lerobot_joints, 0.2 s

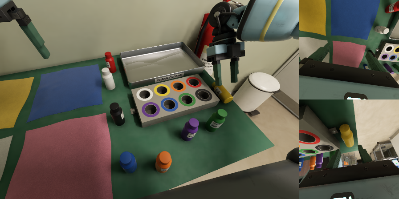R joints 138 42 -115 72 -57 116 -155, 491 -350 70, -66 -2 -75, 6 -100 -2, 54. L joints 136 38 -73 89 100 -115 55, 537 227 220, 0 0 -100, 0 -100 0, 110. Torso joints 294. Base. Head -12 52. Camera 222 -15 387, 60 -13 -79, -21 -98 0
{"right_j1.pos": 138.2, "right_j2.pos": 41.7, "right_j3.pos": -115.4, "right_j4.pos": 71.7, "right_j5.pos": -57.2, "right_j6.pos": 116.0, "right_j7.pos": -155.4, "right_grip.pos": 49, "left_j1.pos": 136.1, "left_j2.pos": 38.3, "left_j3.pos": -72.5, "left_j4.pos": 89.4, "left_j5.pos": 100.1, "left_j6.pos": -114.8, "left_j7.pos": 54.9, "left_grip.pos": 100, "t1.pos": 293.9, "forward.pos": 0.0, "left.pos": 0.0, "turn_left.pos": 0.0, "pan.pos": -12.1, "tilt.pos": 51.9}

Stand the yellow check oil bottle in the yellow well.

{"right_j1.pos": 140.2, "right_j2.pos": 36.2, "right_j3.pos": -124.4, "right_j4.pos": 65.0, "right_j5.pos": -52.3, "right_j6.pos": 115.6, "right_j7.pos": -160.9, "right_grip.pos": 49, "left_j1.pos": 136.2, "left_j2.pos": 38.3, "left_j3.pos": -72.4, "left_j4.pos": 89.4, "left_j5.pos": 100.1, "left_j6.pos": -114.8, "left_j7.pos": 54.9, "left_grip.pos": 100, "t1.pos": 294.2, "forward.pos": 0.0, "left.pos": 0.0, "turn_left.pos": 0.0, "pan.pos": -12.1, "tilt.pos": 51.9}
